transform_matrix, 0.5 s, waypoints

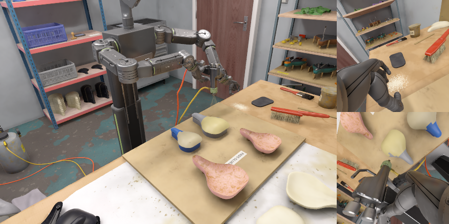R 504 163 359, 10 99 -13, -7 -13 -99, 60, tips 12 4 105, 19 79 106, 5 76 106, -9 36 47, -18 35 43. L 550 432 136, 39 -1 -92, -9 -100 -2, 31, tips 12 -9 91, 13 -69 92, 5 -36 62, -8 -34 56, -18 -33 50. Base. Camera 1195 -832 831, -62 60 -51, 72 69 -6
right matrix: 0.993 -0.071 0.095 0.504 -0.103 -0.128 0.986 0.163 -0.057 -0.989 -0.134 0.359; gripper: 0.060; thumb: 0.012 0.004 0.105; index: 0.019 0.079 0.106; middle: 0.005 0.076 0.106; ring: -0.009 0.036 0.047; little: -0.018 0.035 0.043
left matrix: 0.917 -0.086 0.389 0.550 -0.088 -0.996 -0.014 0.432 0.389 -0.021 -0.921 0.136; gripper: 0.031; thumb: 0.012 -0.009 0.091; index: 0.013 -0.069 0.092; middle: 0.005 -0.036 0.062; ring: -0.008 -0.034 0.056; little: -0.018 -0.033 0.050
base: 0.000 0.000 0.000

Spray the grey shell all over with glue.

right matrix: 0.993 -0.071 0.097 0.506 -0.106 -0.126 0.986 0.201 -0.058 -0.989 -0.133 0.360; gripper: 0.046; thumb: 0.015 0.037 0.100; index: 0.018 0.057 0.106; middle: 0.005 0.059 0.104; ring: -0.009 0.037 0.047
left matrix: 0.917 -0.086 0.389 0.550 -0.088 -0.996 -0.013 0.432 0.388 -0.022 -0.921 0.137; thumb: 0.012 -0.008 0.091; middle: 0.005 -0.037 0.063; ring: -0.008 -0.034 0.055
